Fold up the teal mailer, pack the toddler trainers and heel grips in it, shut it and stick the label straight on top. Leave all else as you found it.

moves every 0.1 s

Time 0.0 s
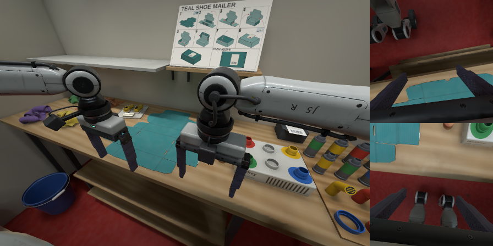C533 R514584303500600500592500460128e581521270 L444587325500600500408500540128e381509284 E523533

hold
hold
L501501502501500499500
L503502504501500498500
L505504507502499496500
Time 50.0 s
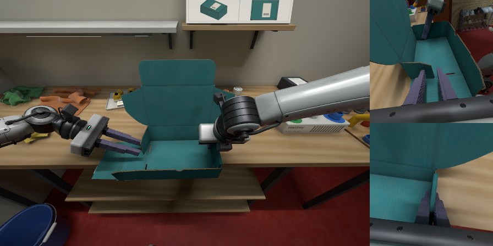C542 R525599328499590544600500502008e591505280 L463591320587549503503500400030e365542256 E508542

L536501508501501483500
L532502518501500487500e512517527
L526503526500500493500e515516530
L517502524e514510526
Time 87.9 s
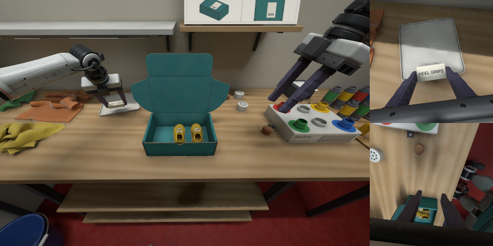C542 R569555332469595500500500400050e612501261 L416588384487590541595500530073e388533292 E508542

L507480477
L503492489
L501499498
hold
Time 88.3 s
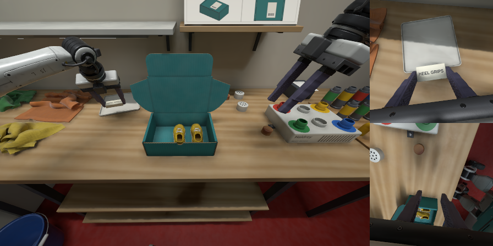C542 R569555332469595500500500400050e612501261 L417584380487591540595500530074e386531289 E508542

hold
hold
hold
L505496485500513500500
L511492470500526500500
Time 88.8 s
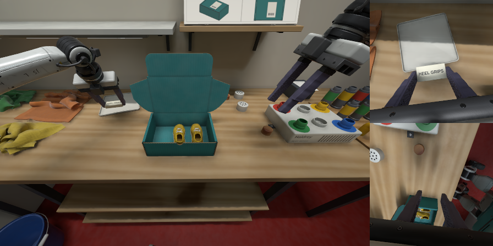C542 R569555332469595500500500400050e612501261 L419583375492591542599501517074e383531287 E508542

L512489464500531500500
L513490465499532499500
L513491466499532499500
L513490465499531500500
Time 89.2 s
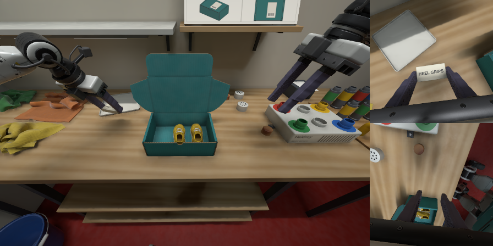C542 R569555332469595500500500400050e612502261 L424579360512591541595501470074e373532274 E508542

L513490465500531500500
L513490465499532499500
L513491466499532499500
L514491467499531500500
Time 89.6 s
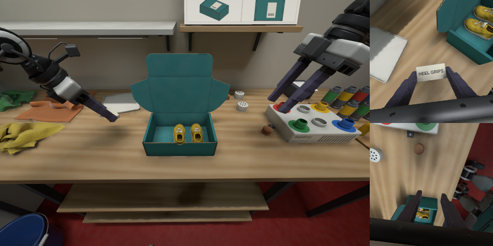C542 R569555332469595500500500400050e612502261 L430574345530591530571500429074e369534266 E508542

L516492470499531500500
L521493475499530500500
L535494482500526500500e507493514
L548495487500521500500
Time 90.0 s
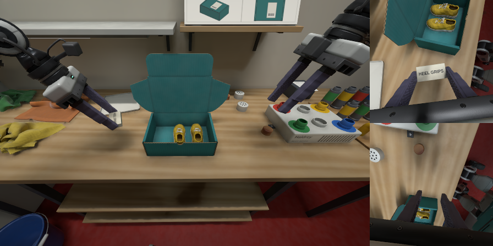C542 R569555332469595500500500400050e612501261 L443571335539591515535500406074e370532267 E508542

L555497493500517500500
L557500499500515499500
L558501503500515499500
L556504505500515500500
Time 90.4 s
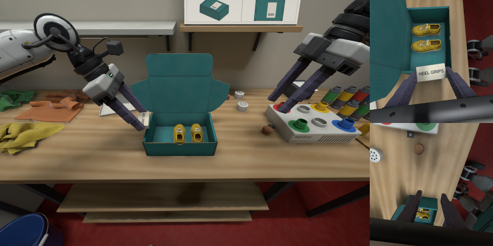C542 R569555332469595500500500400050e612501261 L468571334542591505512500401074e381529284 E508542

L548516507500512500500
L537531508500509499500e523507522
L521545508501505499500e511514511
L506551506e502519503
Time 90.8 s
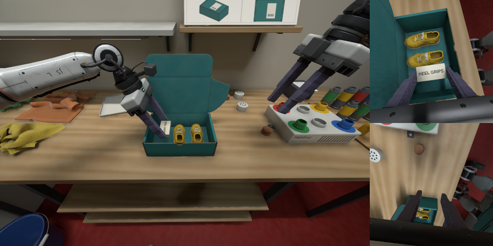C542 R569555332469595500500500400050e612502261 L481584337542591500500500400074e392533295 E508542

L499541503e498515499
L498525502
L499517500500500500500
L499516500
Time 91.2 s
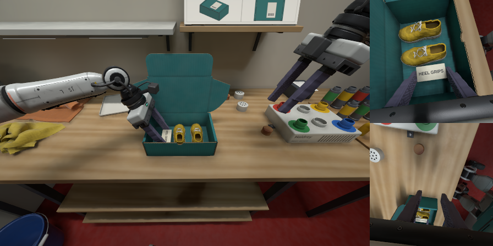C542 R569555332469595500500500400050e612501261 L481598338542591500500500400074e391537295 E508542

L499510500
hold
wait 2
L500500500500500500511
hold
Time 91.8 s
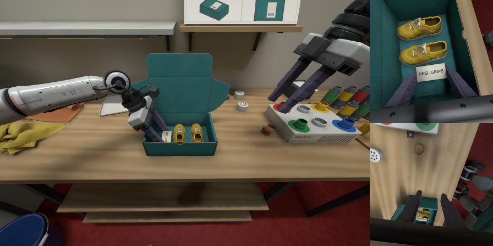C542 R569555332469595500500500400050e612501261 L481599338542591500500500400074e391538295 E508542

hold
hold
hold
hold
L500496500
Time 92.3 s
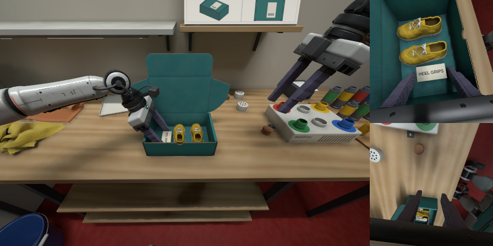C542 R569555332469595500500500400050e612501261 L481599338542591500500500400085e391539295 E508542

L497476501
L494454501
L493444500
L494447499
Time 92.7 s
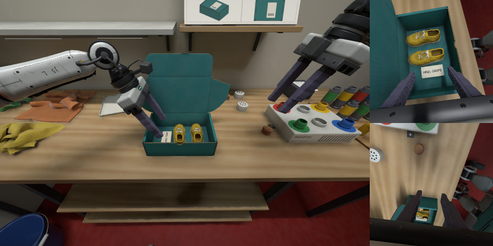C542 R569555332469595500500500400050e612501261 L479580338542591500500500400085e391533294 E508542

L497468500
L499490500
L500500500
hold
B500500501
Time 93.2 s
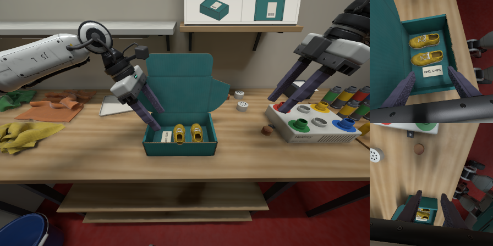C542 R569555332469595500500500400050e612501261 L478574338542591500500500400085e391530294 E508542

B498500511
B495500528
R498499500 L498500500 B492500543
B491500546
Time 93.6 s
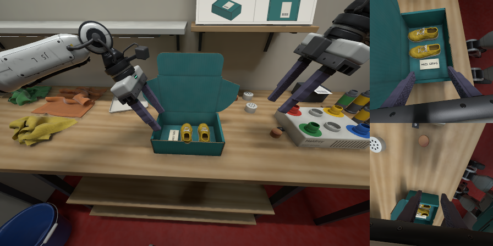C542 R568555332469595500500500400050e612501261 L478574338542591500500500400085e391530294 E508542

B493500536
B497500518
R502501500 L502500500
hold
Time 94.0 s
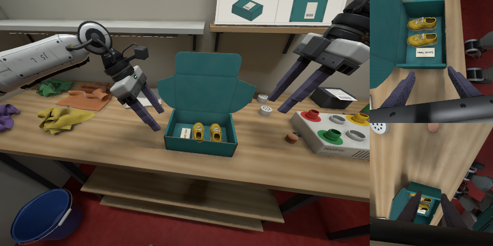C542 R568555332469595500500500400050e612501261 L478574338542591500500500400085e391530294 E508542

R501500500
hold
hold
R510506520501504493506 L480489503501502505471
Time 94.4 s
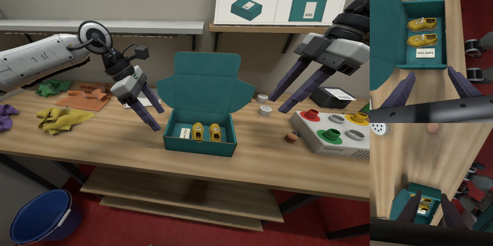C542 R569555333470595500500500400050e612501261 L477574338541591500499500400085e391530294 E508542

R517510539503508486500 L461478508503503510500
R507509546504510484500 L457474518503504512500
R495506544504510485500 L464475528503504512500
R493503528502506490500 L477479539503504513500
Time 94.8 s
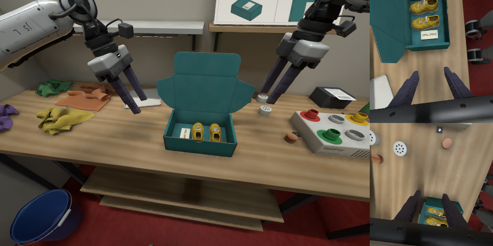C542 R571558351492599507487506401056e598500273 L460563348525597502493504400056e393524294 E508542

R497501510 L489484547503504513500
L507488547504504512500
R501500500501500500500 L519493542504504511500
L515498526503502508500
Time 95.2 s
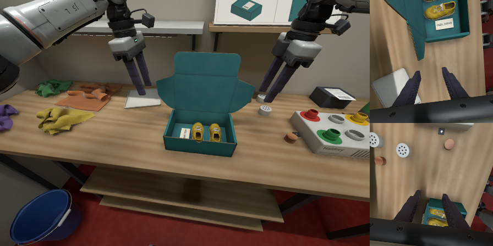C542 R571558352494600508486507401056e594500275 L462558365511599504487506401056e414516304 E508542

L506499509
hold
R499500500
L501501501
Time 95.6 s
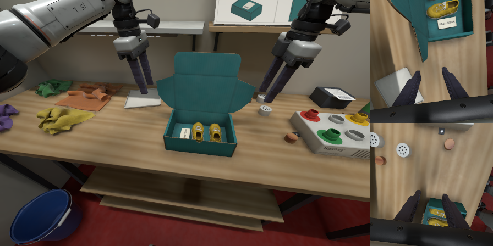C542 R571558352494599508486507401056e595500275 L464558367508600506486507401056e417515305 E508542

hold
L501501501
L501501502
hold
hold
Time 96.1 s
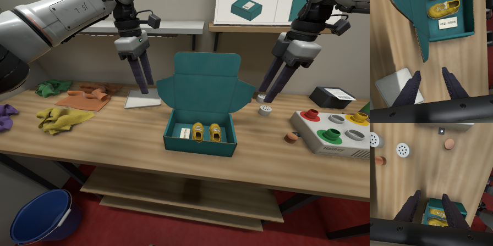C542 R571558352494599508486507401056e595500275 L464559368508600506487507401056e418516305 E508542

hold
R486500502499500500500 L515500498499501500500
R471500505498499500500 L530500496
R465501505e475497511 L536500495
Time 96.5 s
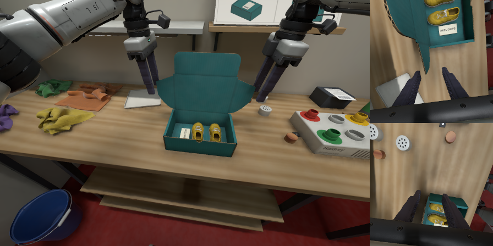C542 R563558353494600506487505401056e590500277 L472559366508600505486506401056e423515306 E508542

R467500504500500500460 L532500495500500500460
R480499502501500500460 L520500496500500500460
R493500501500500500460 L507500499500500500460
R500500501500500500460
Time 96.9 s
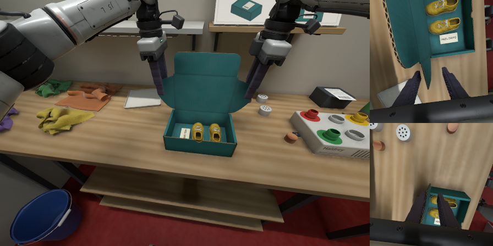C542 R556558354494600506487505401030e584499280 L480559365507600505486506401056e429515307 E508542

R500500500500500500470
L500500500500500500465
hold
hold
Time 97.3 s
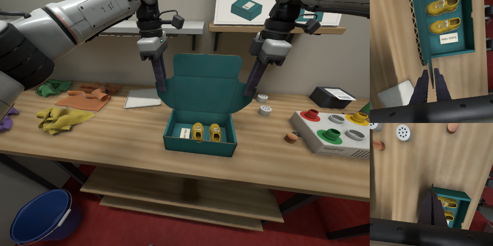C542 R556558354494600506487505401002e584499280 L480559365507600505486506401016e429515307 E508542

hold
hold
R500500499500502500500 L500500499500498500500
R499500495501512501500 L499500495500488499500
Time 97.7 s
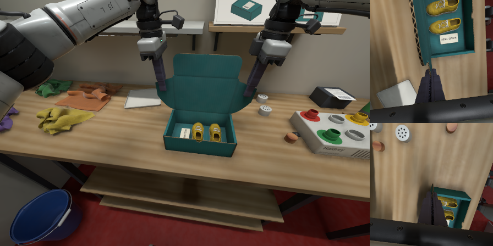C542 R556558354494600506486506401002e584499279 L480559365508600505487506401002e428515307 E508542

R498500491502523502500 L499500490501476498500e483496496
R496501489502529502500 L500500488501471498500
R495501489502530502500 L502501488501470497500
R494501490502530503500 L503501489501470497500
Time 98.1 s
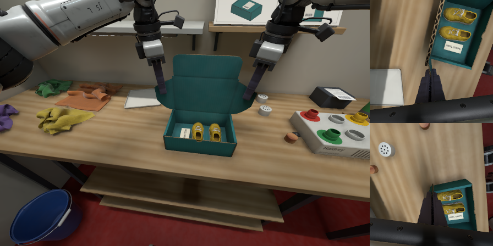C542 R554559350495599512449508415002e589494274 L480559361508599510526508404002e421514305 E508542

R493501490502530503500 L504501489501470497500
R492501491501530503500e502493493 L506501489500470497500
R491501492501530503500e500494495 L507501490500470497500
R490501494502530503500 L508501491501470496500
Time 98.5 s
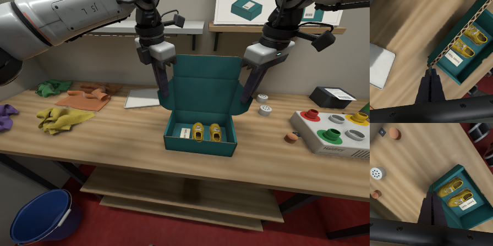C542 R550559345498599516413506451002e590490270 L482560355506599516570507429002e418513304 E508542

R490501494502530503500 L508501491501470496500
R489501495502530503500e496496498 L509501492501470496500
R489501497502530504500 L510501493500471496500
R489501498502530504500 L511501495500471496500
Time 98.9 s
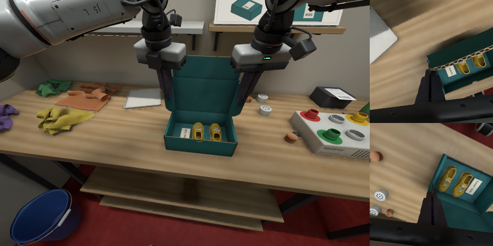C542 R546560344501598519401503489002e588488269 L486560353504598519592503462002e419511304 E508542

R489501498503527503500 L510502495502472496500
R493507493512517501500e506491487 L505507491511483495500
R496511486520506498500e519489476 L500512485520494496500
R498515482524501496500e520491477 L498515482524499497500
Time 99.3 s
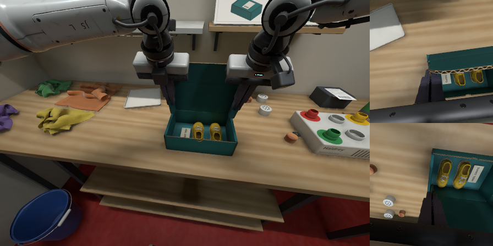C542 R543562341505593536401500515002e590483263 L488562349504593536599500488002e414510302 E508542

R499518483526501496500e514495484 L497519484526500497500
R499521485526501496500e501495493 L497522485526500497500
R499522488525501496500e488497505 L497523487525500497500
R498518491521501497500e483502515 L498520490521500497500
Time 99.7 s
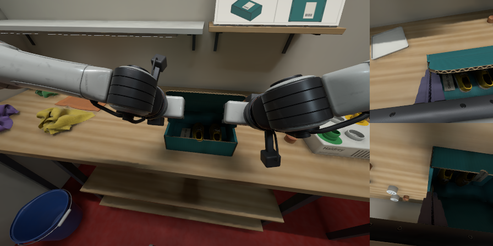C542 R542571334510571570401499515002e592481259 L487571342509571570599500487002e406513300 E508542

R498509495512500499500e488503512 L500511494512499498500
Re496500504
L501501500499500500500
hold
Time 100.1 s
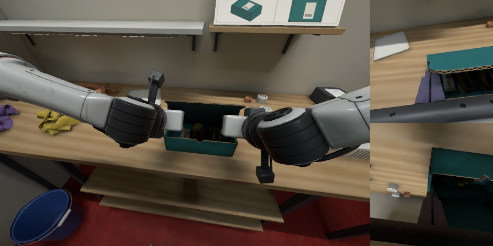C542 R542574332511563577401499515002e588482263 L487574341510563577599499488002e408515301 E508542

L500501500
R499500501500500500520
hold
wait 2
R500500500
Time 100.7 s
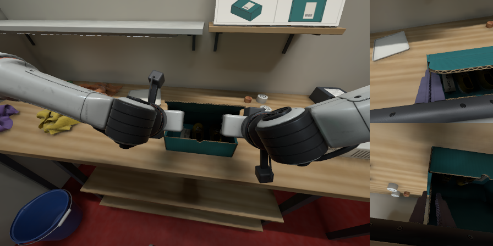C542 R542574333511563577401499515022e588482263 L487574340510563577599499487002e408515301 E508542

hold
R500499496498500500500e504501497
R498498485492500501500e515503493
R497497474486500502500e517500487
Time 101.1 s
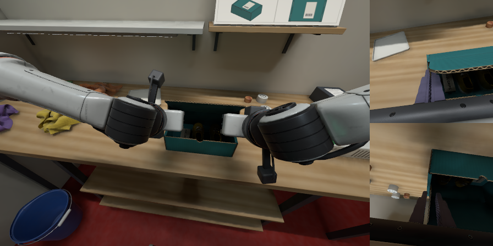C542 R541573330510567574401499515022e591483261 L487574340510562577599499487002e408515301 E508542

R496497470484500502500
R499497473483500505504
R512497484479502516500
R524497493476504525507
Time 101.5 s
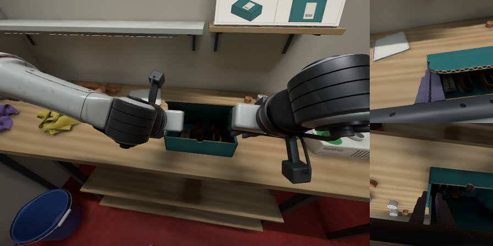C542 R541572319505582557401496516022e604485253 L487574340510563577599499487002e408515301 E508542

R529498496474504528500
R525497496476503529504
R515491498480503531500
R506485499484504533505
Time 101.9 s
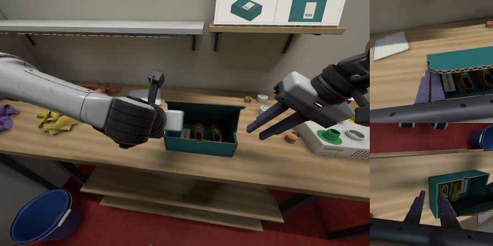C542 R553569318463590522415457531033e624506244 L487574340510563577599499487002e407515301 E508542

R499481501487504534500
R496480501488505535504
R495479502488505536500
R495479502488505536504
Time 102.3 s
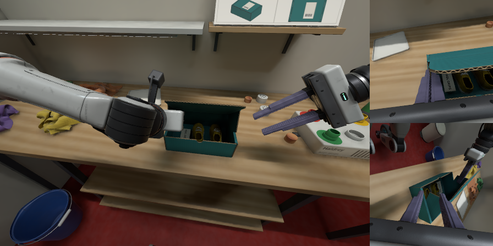C542 R552560318422562512450428548042e631520240 L487574340510563577599499487002e408515301 E508542

R495479502488505535500
R496478502488505535504e504520497
R496478502488505536500
R491481503490505532500
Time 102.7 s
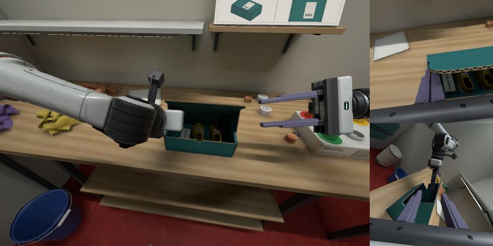C542 R550551319402515511495423564050e633530239 L487574340510563577599499487002e408515301 E508542

R478489504494503518500
R465496505
R460499505
R465500504500500500460 L500501501
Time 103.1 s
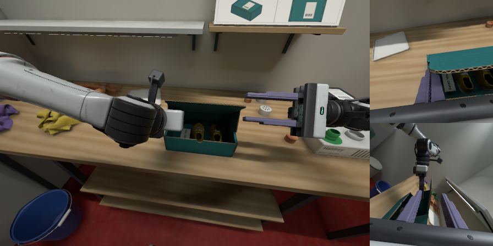C542 R539548321401500514509427568050e632533244 L487574340510563577599499487002e408515301 E508542

R481501502500500500460
R495500501500500500460
hold
R500500500500500500465
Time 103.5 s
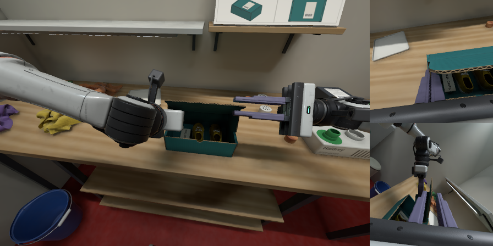C542 R532548322401500514509427568014e631533246 L487574340510563577599499487002e408515301 E508542

hold
hold
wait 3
L500501501500500499520
hold
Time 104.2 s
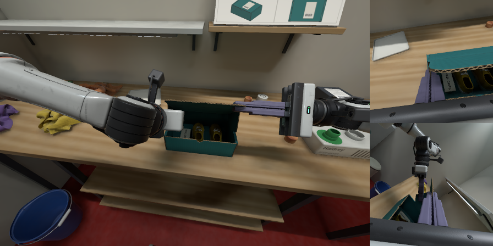C542 R532548322401500513509427568002e631533246 L487574340511563577599499487002e408515301 E508542

hold
hold
hold
L500500501500500500500
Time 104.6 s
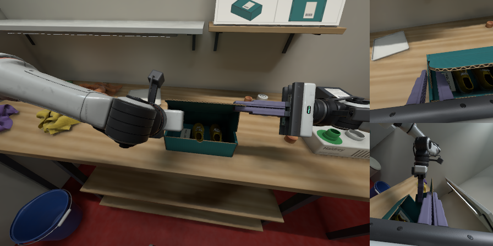C542 R532548322401500514509427568002e631533246 L487574341511563577599499487022e407516301 E508542

L500499496498500500500
L499497484492499501500
L498496472486499502500e500486495
L498496468484499502500
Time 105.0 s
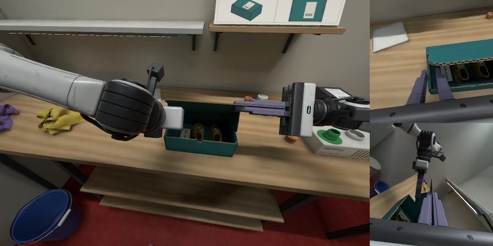C542 R532548322401500514509427568002e631533246 L486573332509573568599499489022e407512300 E508542

L495497472485502500506
L484498486488509494500
L474498499491516488500
R499502499503500499500 L472497504493519485515
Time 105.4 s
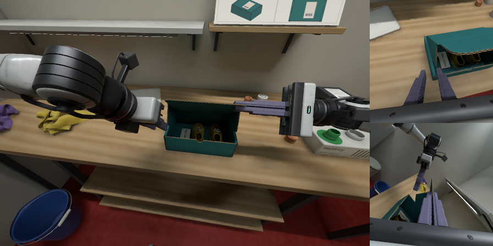C542 R532548322401500514509426567002e631533246 L479572327527581551595485473038e390518290 E508542

R500506497512499498500e501501498 L478496505498522483500
R499510494521499497500e501503498 L484495506502524482520
R499511493525499497500 L490495508506522482500
R500511494524499497500 L497495509509520482500
